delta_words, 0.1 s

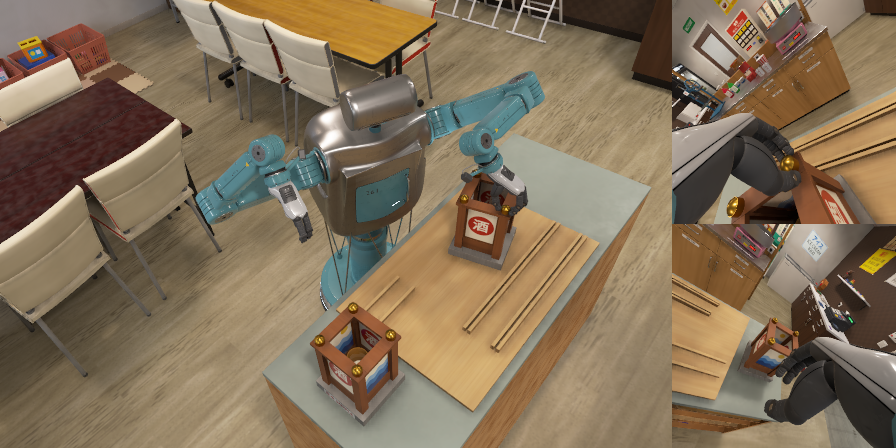R -181 947 882, 1 100 0, 42 0 -91, 35, tips 15 22 124, 24 72 125, 7 71 125. L 376 1047 1006, 0 100 0, -91 0 41, 22, tips 15 -29 124, 24 -65 125, 7 -66 126. Base. Camera 2101, -7 73 68, 100 10 0

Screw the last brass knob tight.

R right 1 up 1 away 1 tipaway 0 open 1t500500500i500500500m500500500 L right 1 away 1 cw 11 close 8t501493498i499504499m499505498 B500500500
